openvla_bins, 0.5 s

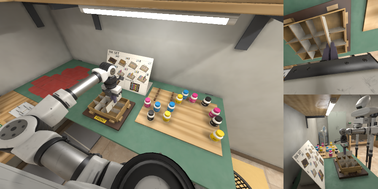R -180 40 661, -3 74 67, 91 29 -28, 2. Base. Head 14 46. Camera 622, 0 -70 -72

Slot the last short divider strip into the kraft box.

129 135 138 128 128 128 7 128 128 128 128 128
